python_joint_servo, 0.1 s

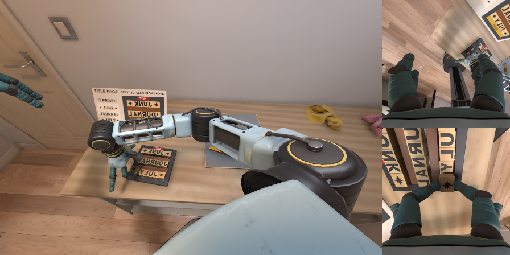R joints 63 9 -77 81 62 -94 -67, 460 18 57, 0 0 -100, -70 71 0, 21, tips 19 -17 130, 19 21 132, -19 94 113, -19 -94 113. L joints 128 18 -122 56 -51 97 -60, 564 170 381, 0 0 -100, 0 -100 0, 112, tips 19 66 131, 19 -66 131, -19 -66 131, -19 66 131. Torso joints 706. Base. Head -36 50. Camera 117 -45 601, 52 -38 -77, -59 -81 0
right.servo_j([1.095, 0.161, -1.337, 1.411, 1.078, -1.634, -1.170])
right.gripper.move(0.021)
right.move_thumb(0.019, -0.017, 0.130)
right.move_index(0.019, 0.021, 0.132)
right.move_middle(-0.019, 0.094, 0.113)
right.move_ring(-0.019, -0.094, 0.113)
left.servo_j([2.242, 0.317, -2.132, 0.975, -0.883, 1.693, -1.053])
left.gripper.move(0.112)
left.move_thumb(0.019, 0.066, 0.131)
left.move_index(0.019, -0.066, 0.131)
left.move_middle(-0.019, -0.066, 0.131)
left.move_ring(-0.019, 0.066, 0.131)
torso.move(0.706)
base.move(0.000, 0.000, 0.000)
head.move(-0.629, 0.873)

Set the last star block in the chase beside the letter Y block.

right.servo_j([1.080, 0.164, -1.346, 1.406, 1.065, -1.615, -1.170])
right.gripper.move(0.007)
right.move_thumb(0.019, -0.012, 0.128)
right.move_index(0.019, 0.011, 0.130)
base.move(0.000, 0.000, 0.001)
